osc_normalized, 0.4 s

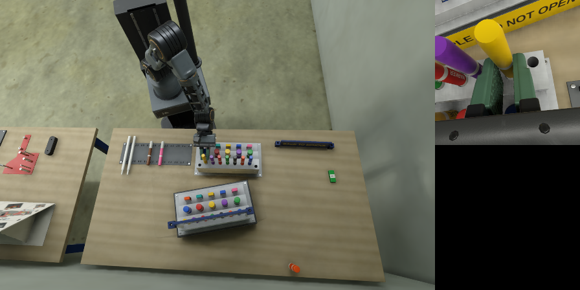R 488 95 991, 79 -25 -55, -30 -95 0, 15. Base. Camera 834 122 1934, -38 4 -92, 26 96 -6

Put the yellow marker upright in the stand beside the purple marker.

[0.001, 0.001, -0.048, 0.000, 0.000, 0.000, 0.99, 0.000, 0.000, 0.000]
